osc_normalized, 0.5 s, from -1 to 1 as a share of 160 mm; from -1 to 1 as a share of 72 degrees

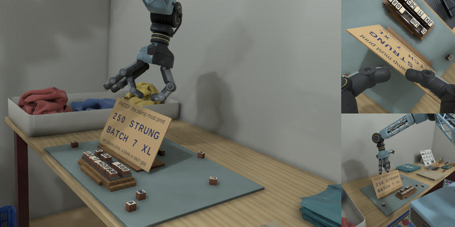R 676 121 204, -24 -19 -95, -79 61 8, 23, tips 0 -24 158, 30 124 157, 0 22 160, -30 123 158. Base. Camera 288 -922 443, 40 88 -25, 92 -39 8

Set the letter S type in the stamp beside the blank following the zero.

[0.518, 0.054, -0.471, -0.018, 0.023, -0.318, 0.69, 0.000, 0.000, 0.000, 0.000, 0.000, 0.000, 0.000, 0.000, 0.000, 0.000, 0.000, 0.000, 0.000, 0.000, 0.000]
